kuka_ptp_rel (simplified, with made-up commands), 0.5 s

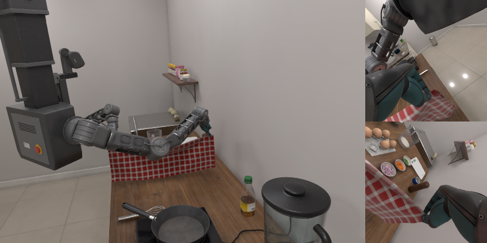R joints 54 38 -18 60 51 -66 -60, 736 -478 252, 34 -36 -87, 72 69 -1, 0, tips 15 41 123, 16 55 124, 6 46 62, -10 44 56. L joints 58 18 -61 109 98 -92 -51, 324 -49 255, -2 -2 -100, 72 69 -3, 0, tips 16 -40 123, 17 -54 124, 7 -45 63, -10 -43 56. Torso joints 391. Base. Camera -614 -1200 827, 79 54 -30, 55 -83 -5

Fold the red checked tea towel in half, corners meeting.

; hold
